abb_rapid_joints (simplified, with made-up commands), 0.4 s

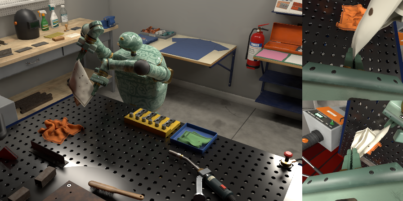R joints 160 6 -104 65 -128 140 -42, 556 -94 372, 42 -36 -84, -49 69 -54, 3. L joints 135 7 -97 112 103 -103 136, 523 -43 144, 70 -5 -71, -7 -100 0, 3. Torso joints 173. Base. Camera 1786 1235 1026, -74 -49 -47, -56 83 1
T_ROB_R: MoveAbsJ [159.9,5.9,-103.9,65.1,-127.8,140.2,-42.5], v10, fine, tool0;
T_ROB_R: g_MoveTo 2.9;
T_ROB_L: MoveAbsJ [135.4,6.8,-97.4,111.9,102.8,-102.8,135.7], v10, fine, tool0;
T_ROB_L: g_MoveTo 2.9;
Set_torso [172.9];
Set_base [0.0,0.0,0.0];

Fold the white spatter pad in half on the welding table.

T_ROB_R: MoveAbsJ [158.3,8.9,-102.1,67.1,-125.8,137.5,-46.6], v30, fine, tool0;
T_ROB_R: g_MoveTo 5.8;
T_ROB_L: MoveAbsJ [133.5,12.1,-94.5,113.0,103.5,-101.6,122.0], v60, fine, tool0;
T_ROB_L: g_MoveTo 4.3;
Set_base [-0.1,-0.3,0.0];
